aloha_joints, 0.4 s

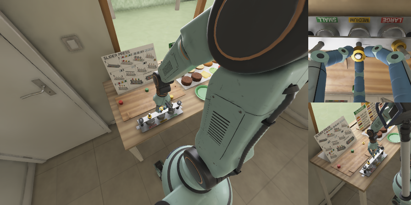R joints 6 4 135 -1 34 -63, 312 -37 119, 0 -2 -100, 53 85 -1, 20, tips 0 -20 146, 15 8 146, -15 8 146. Torso joints 289. Base. Head -30 55. Camera 34 174 670, 50 -29 -82, -50 -87 0
[0.099, 0.073, 2.355, -0.014, 0.586, -1.099, 0.14, 0.000, -0.020, 0.146, 0.015, 0.008, 0.146, -0.015, 0.008, 0.146, 0.289, 0.000, 0.000, 0.000, -0.524, 0.955]

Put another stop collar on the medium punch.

[0.098, 0.143, 2.376, -0.016, 0.495, -1.095, 0.03, 0.000, -0.014, 0.144, 0.010, 0.004, 0.143, -0.009, 0.003, 0.143, 0.289, 0.000, 0.000, 0.000, -0.524, 0.955]
